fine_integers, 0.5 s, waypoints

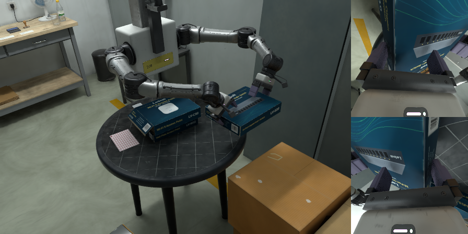R 646 -19 948, 0 54 -84, 0 -84 -54, 94. L 646 201 949, 0 -54 -84, 1 -84 54, 94. Base. Camera 1501 -881 1724, -70 47 -54, 61 79 -9
64590,-1942,94839,-25681,15,43,9400,64593,20136,94902,25671,128,-87,9400,0,0,0

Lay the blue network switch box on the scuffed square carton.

64559,-829,95309,-25292,-10,-7,9400,64626,19088,95312,25302,6,-60,9400,1879,-38,0
